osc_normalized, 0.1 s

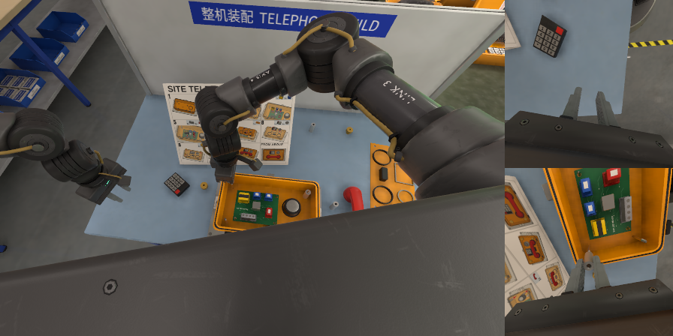R 405 9 928, 0 0 -100, -96 28 0, 17. L 402 341 932, 0 0 -100, -83 55 0, 28. Base. Camera 112 -11 1558, 44 -8 -90, -17 -99 0

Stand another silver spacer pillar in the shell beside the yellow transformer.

[0.001, 0.000, -0.022, 0.000, 0.000, 0.000, 0.86, 0.000, 0.000, 0.000, 0.000, 0.000, 0.000, 0.50, 0.000, 0.000, 0.000]
